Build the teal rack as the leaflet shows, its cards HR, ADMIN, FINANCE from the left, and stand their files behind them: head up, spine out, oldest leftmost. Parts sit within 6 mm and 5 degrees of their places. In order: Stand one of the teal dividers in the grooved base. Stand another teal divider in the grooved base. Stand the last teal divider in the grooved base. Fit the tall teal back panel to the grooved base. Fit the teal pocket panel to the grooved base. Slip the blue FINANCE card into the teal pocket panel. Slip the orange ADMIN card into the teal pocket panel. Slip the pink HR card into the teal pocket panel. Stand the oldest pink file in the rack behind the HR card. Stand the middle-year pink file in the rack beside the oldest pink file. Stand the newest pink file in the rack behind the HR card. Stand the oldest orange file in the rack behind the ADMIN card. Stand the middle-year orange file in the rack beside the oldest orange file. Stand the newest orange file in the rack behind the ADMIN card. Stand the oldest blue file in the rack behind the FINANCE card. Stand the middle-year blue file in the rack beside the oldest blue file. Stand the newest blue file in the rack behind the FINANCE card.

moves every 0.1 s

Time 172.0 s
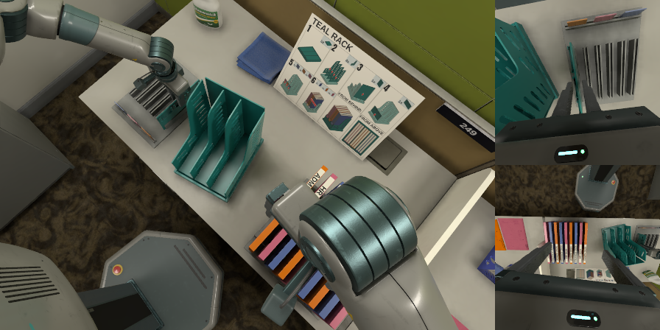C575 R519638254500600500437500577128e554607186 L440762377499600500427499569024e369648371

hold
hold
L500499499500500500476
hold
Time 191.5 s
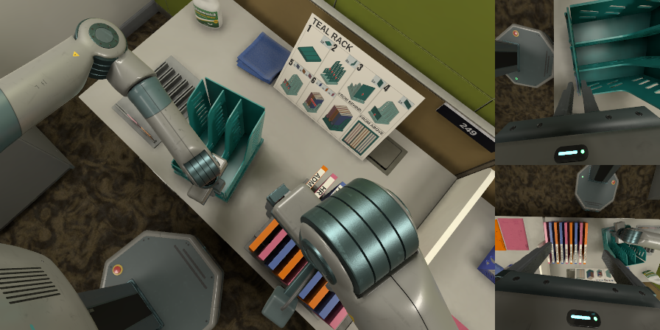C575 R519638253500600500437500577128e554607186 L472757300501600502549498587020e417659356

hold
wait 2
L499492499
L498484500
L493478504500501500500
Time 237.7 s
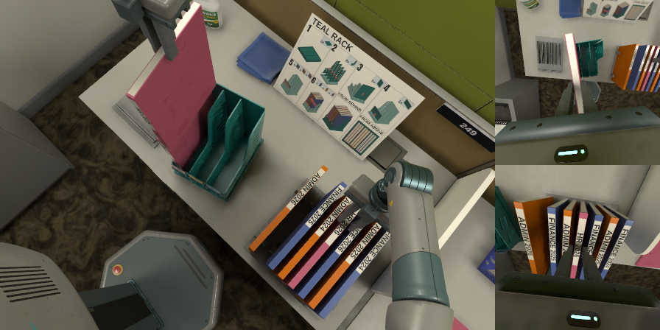C575 R562724271482597481573500431024e550631206 L460640341500600500587500450018e382589370

R499525498 L503529496
R500533498 L506539495500500501500e512517503
R500533498 L510542494e514518503
R500525498 L510541494e516518502
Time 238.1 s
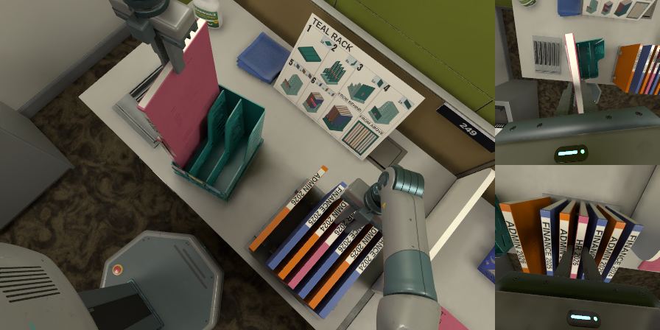C575 R562734271482596481573500431024e548637208 L462652341500600500587500450018e383594372

R499514499 L505542496500500501500e511521503
L498547499501500502500e506523504
L491554503e500528505
L490560505501500502500e500532505
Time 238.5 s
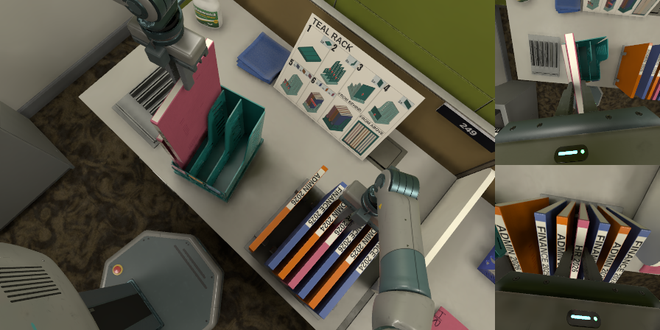C575 R562738271482597481573500431024e548639209 L463668340499600501587502450018e385601373

L493564503501500503500e505534504
L497565500e513532501
L500560498501500503500
L501553497
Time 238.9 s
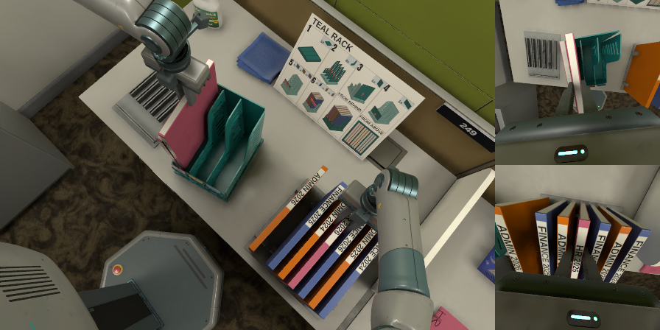C575 R562738271482597481573500431024e547639209 L462691342497600502587504451018e387612374

L500544497500500502500
R499499498 L498537498
L497528499500500500500
L496519500
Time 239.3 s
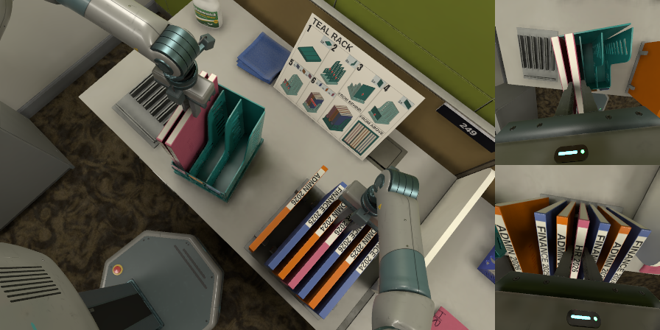C575 R562738271482597481573500431024e548639208 L462705341496600502587505451018e388620374

hold
L497502500
hold
hold
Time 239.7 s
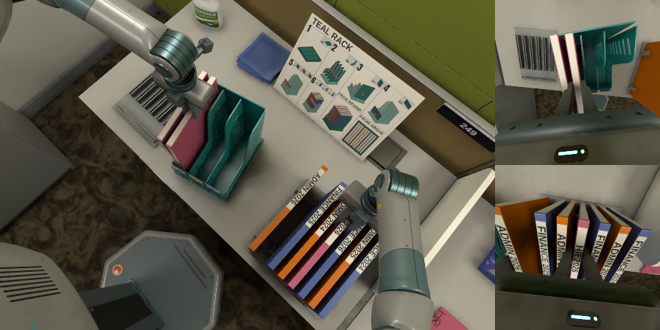C575 R562738271482597481573500431024e548639209 L461708342497600502587504451018e387622374

L499498499
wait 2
R499499498500500500476 L499500499501500500514
L499500499501500500504
hold
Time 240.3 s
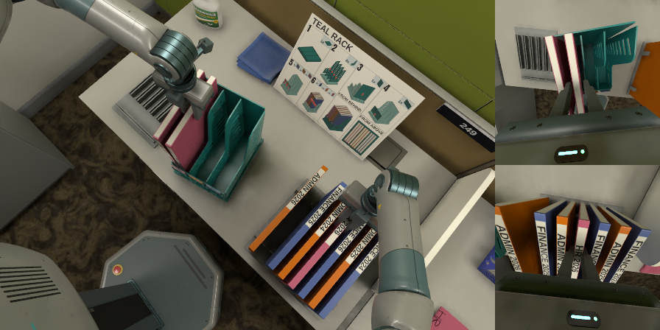C575 R562738271482597481573500431018e548639209 L461708342497600502587504451031e387622374

hold
hold
hold
hold
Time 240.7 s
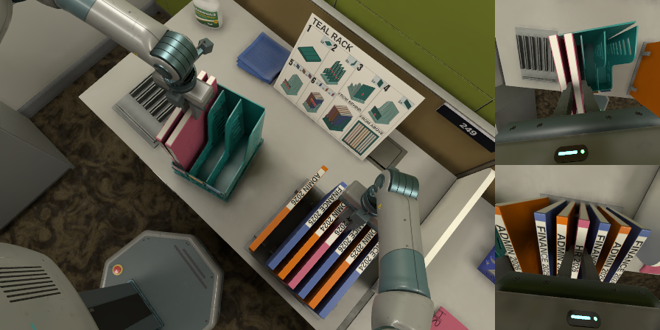C575 R562738271482597481573500431018e548639208 L461708342496600503587504451022e388622374

R499499499
R499498499 L499498499
R499492499 L499492499
R499483499 L500484499
R498466498503500497500e508476489 L506471498498499501500
R497449497506500494500 L514458496497497501500
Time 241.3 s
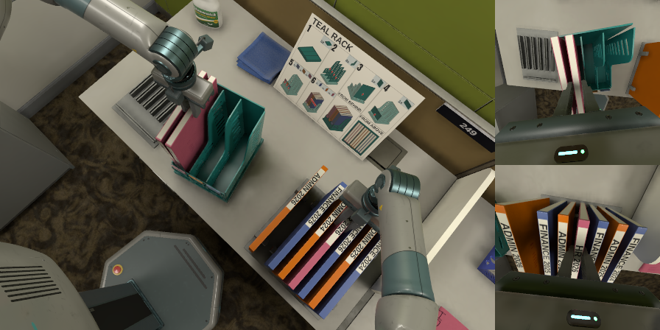C575 R562734271484597483573500431018e549636206 L462704342496600502587505451022e388620374

R496435495509500491500 L524449494495496502500e524475495
R495429493511500490500 L531444492494494502500e530474493
R495427493512500489500 L537443491493493502500e534474491
R495427494513500488500 L539443492493493503500e536475489
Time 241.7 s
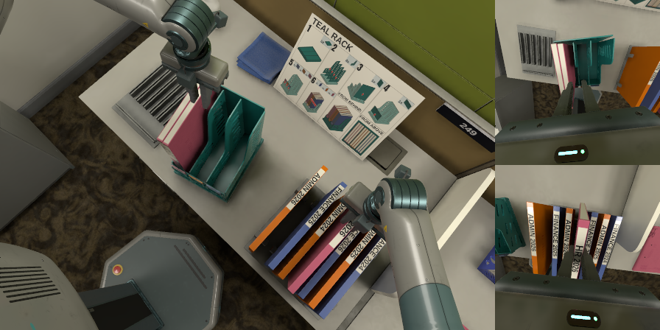C575 R561713269497600496573499431018e554620191 L471687340494600495590503456022e395611372

R494427495513500489500 L539443492493493502500
R494427495513500489500 L539443493493493502500
R494427495512500490500 L539443492493492502500
R494427495511500490500 L538443492492492502500
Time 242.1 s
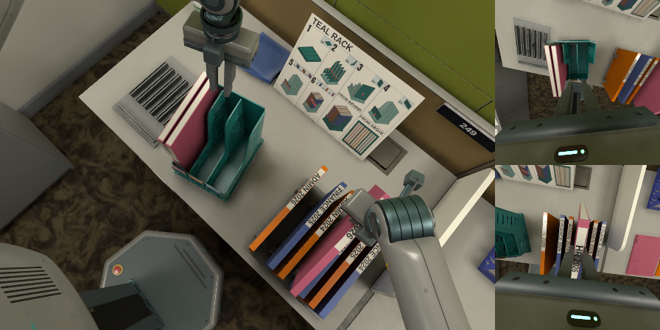C575 R560689268511599512573500431018e554608176 L485668338492599487593503464022e407603368

R495427495511500490500 L538443492492493501500
R495427495511500490500e493469474 L539443493492493501500
R495426496511500490500 L539443493493493501500e541475473
R494426496511499490500 L539443492493492501500
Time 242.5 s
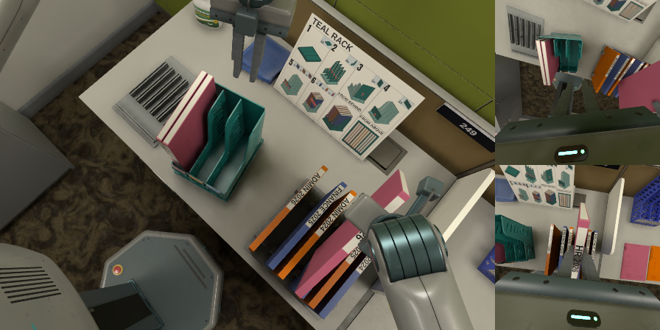C575 R559665267523594524572500431018e552598165 L498649336491597476596502472022e420596361

R491432499511498490500 L537445492493493500500
R486442504511497490500 L534449493494493500500
R475460516511493491500 L527463493495495500500
R462479528512489493500 L518480493496496500500
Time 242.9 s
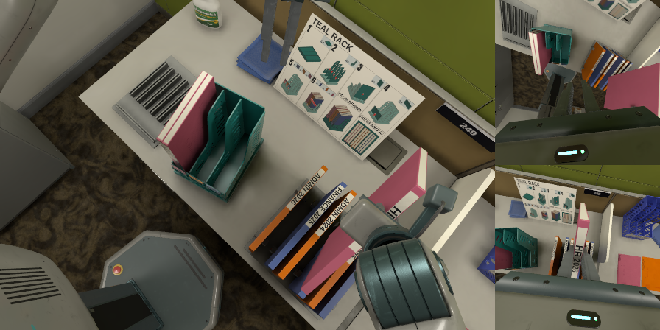C575 R555646268532587537575500434018e550591160 L511632333493595469598501479022e432588351

R451493539513485493500e503503517 L509497493
R444502545513482493500e505507524 L502507494
R441505547513481493500e506510528 L499508496
R440506547513481494500e506514534
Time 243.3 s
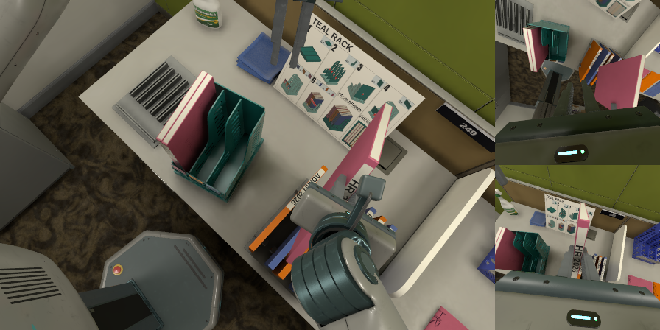C575 R542645280532578553584502446018e551593166 L514632331493594466598501481022e435589349

R440506546513481494500e506518537
R440506545513481494500e505520540
R443506542512482494500e504521540
R448505539511484494500e503522539
